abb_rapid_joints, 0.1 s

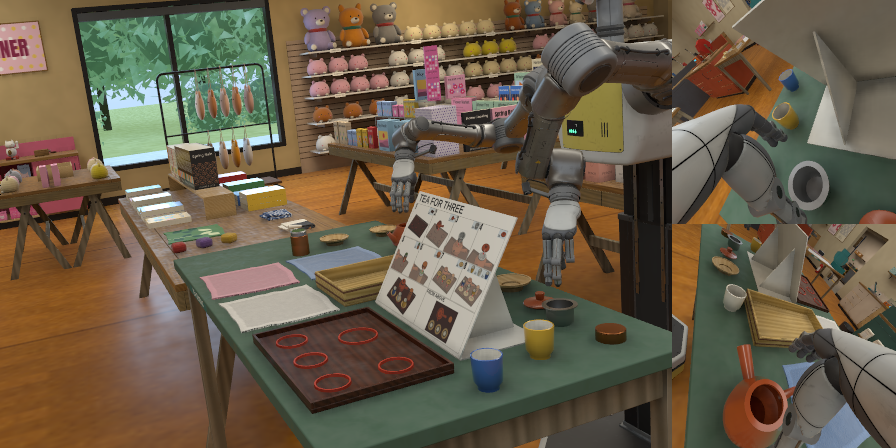R joints -25 59 30 116 94 -78 -48, 363 -555 140, 0 0 -100, 65 76 0, 104, tips 7 -26 126, 25 129 124, 7 129 124, -11 130 121. L joints 95 42 -120 132 -127 85 -17, 416 219 118, 0 0 -100, -71 -71 0, 93, tips 10 4 134, 25 -104 137, 6 -106 135, -11 -43 71. Torso joints 789. Base. Camera 1345 1421 593, -34 -92 -21, -92 37 -11
T_ROB_R: MoveAbsJ [-25.2,58.8,29.8,116.2,93.9,-78.0,-47.5], vmax, fine, tool0;
T_ROB_R: g_MoveTo 103.7;
T_ROB_R: Set_thumb [6.9,-25.7,125.8];
T_ROB_R: Set_index [24.9,129.1,124.4];
T_ROB_R: Set_middle [6.6,129.2,124.4];
T_ROB_R: Set_ring [-11.3,129.7,120.6];
T_ROB_L: MoveAbsJ [94.9,42.3,-120.2,132.1,-126.6,85.4,-16.7], vmax, fine, tool0;
T_ROB_L: g_MoveTo 92.6;
T_ROB_L: Set_thumb [9.7,3.8,134.0];
T_ROB_L: Set_index [25.4,-104.2,137.2];
T_ROB_L: Set_middle [6.4,-105.7,135.3];
T_ROB_L: Set_ring [-10.7,-43.5,71.5];
Set_torso [789.3];
Set_base [0.0,0.0,0.0];

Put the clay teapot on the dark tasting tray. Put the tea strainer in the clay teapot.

T_ROB_R: MoveAbsJ [-24.7,58.2,28.4,115.5,92.9,-77.3,-48.3], vmax, fine, tool0;
T_ROB_R: Set_thumb [6.6,-28.2,124.7];
T_ROB_R: Set_index [24.8,128.9,124.5];
T_ROB_R: Set_middle [6.6,129.4,124.7];
T_ROB_R: Set_ring [-11.4,129.7,120.2];
T_ROB_L: MoveAbsJ [94.0,41.8,-120.4,131.6,-127.4,85.5,-16.3], vmax, fine, tool0;
T_ROB_L: g_MoveTo 92.8;
T_ROB_L: Set_thumb [10.1,4.1,134.0];
T_ROB_L: Set_index [25.9,-109.0,135.1];
T_ROB_L: Set_middle [6.4,-105.9,135.3];
T_ROB_L: Set_ring [-10.7,-43.5,71.9];
